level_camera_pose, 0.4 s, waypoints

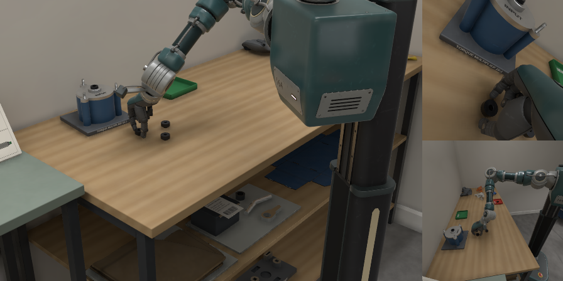R -206 716 1475, 0 100 0, -55 0 83, 22, tips 15 22 124, 15 73 125, 6 44 74, -10 40 66, -22 39 60. Base. Camera 731, 0 45 89, 100 -1 0
R448679619500600500445500583022t500500500i500500500m500500500r500500500l500500500 B500500500

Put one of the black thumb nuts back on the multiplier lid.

R448679619500600500445500583013t500506500i500494500
